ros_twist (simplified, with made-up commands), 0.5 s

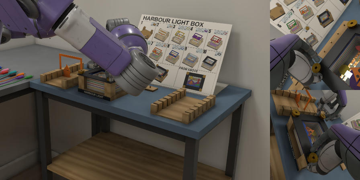R 477 -74 90, -1 -1 -100, 71 70 -1, 25, tips 15 27 125, 23 68 125, 6 65 125, -10 40 60. L 594 73 92, 1 0 -100, -91 41 0, 25, tips 14 -27 124, 24 -68 125, 6 -67 125, -10 -41 60. Base. Camera -519 -898 503, 77 55 -34, 59 -81 2

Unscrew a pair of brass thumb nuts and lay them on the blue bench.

right_twist: {linear: {x: 0.000, y: -0.001, z: 0.002}, angular: {x: 0.00, y: -0.01, z: -1.60}}
right_gripper: {position: 0.004}
right_thumb: {thumb_x: 0.001, thumb_y: 0.012, thumb_z: -0.002}
right_index: {index_x: 0.000, index_y: -0.009, index_z: 0.001}
right_middle: {middle_x: 0.000, middle_y: -0.007, middle_z: 0.001}
right_ring: {ring_x: 0.000, ring_y: 0.000, ring_z: 0.013}
left_twist: {linear: {x: 0.000, y: 0.002, z: -0.001}, angular: {x: 0.01, y: -0.01, z: -1.59}}
left_gripper: {position: 0.015}
left_thumb: {thumb_x: 0.002, thumb_y: -0.008, thumb_z: 0.000}
left_index: {index_x: 0.000, index_y: 0.011, index_z: 0.000}
left_middle: {middle_x: 0.000, middle_y: 0.006, middle_z: 0.000}
left_ring: {ring_x: 0.000, ring_y: 0.000, ring_z: 0.014}
cmd_vel: {linear: {x: 0.000, y: 0.000}, angular: {z: 0.000}}
